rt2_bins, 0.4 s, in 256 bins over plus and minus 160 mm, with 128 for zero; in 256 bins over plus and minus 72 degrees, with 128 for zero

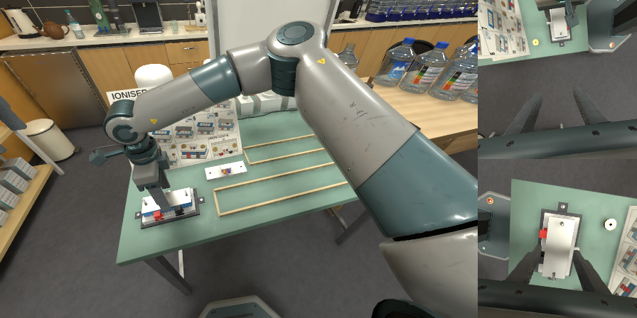R 466 169 870, 0 0 -100, 99 14 0, 68. L 472 403 1115, 0 0 -100, -99 -15 0, 66. Base. Camera 136 -7 1335, 70 -9 -71, -13 -99 0

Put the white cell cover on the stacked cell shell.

0 141 70 135 128 128 128 119 128 128 128 128 128 128 123 128 128 128
